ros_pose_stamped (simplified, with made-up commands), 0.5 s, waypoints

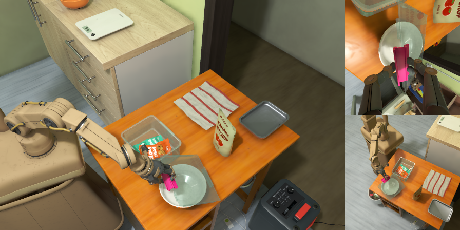R 440 -302 913, 51 -2 -86, 86 -5 51, 16, tips 0 -17 122, 10 13 123, -10 14 122. Camera 291 -746 1773, 24 61 -76, 93 -37 -1
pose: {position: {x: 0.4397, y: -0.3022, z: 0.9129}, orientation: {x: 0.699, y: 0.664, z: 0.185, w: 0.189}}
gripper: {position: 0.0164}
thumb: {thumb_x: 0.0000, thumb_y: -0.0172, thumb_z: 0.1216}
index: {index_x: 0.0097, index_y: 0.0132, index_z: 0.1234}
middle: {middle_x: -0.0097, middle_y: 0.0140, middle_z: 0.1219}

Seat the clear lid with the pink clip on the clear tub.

pose: {position: {x: 0.4972, y: -0.2961, z: 0.9958}, orientation: {x: 0.670, y: 0.646, z: 0.259, w: 0.258}}
gripper: {position: 0.0019}
thumb: {thumb_x: 0.0000, thumb_y: 0.0088, thumb_z: 0.1082}
index: {index_x: 0.0097, index_y: -0.0101, index_z: 0.1121}
middle: {middle_x: -0.0097, middle_y: -0.0031, middle_z: 0.1143}
